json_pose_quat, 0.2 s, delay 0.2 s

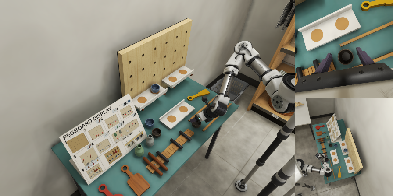R 608 2 812, 47 -25 -85, -47 -88 0, 77. Base. Camera 481 894 1801, 34 -63 -70, -88 -48 1
{"arm": {"position": [0.608, 0.002, 0.812], "rotation": [0.068, 0.932, -0.233, 0.268], "gripper": 0.077}, "base": [0.000, 0.000, 0.000]}

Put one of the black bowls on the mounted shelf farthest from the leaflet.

{"arm": {"position": [0.605, 0.003, 0.793], "rotation": [0.084, 0.913, -0.298, 0.265]}}
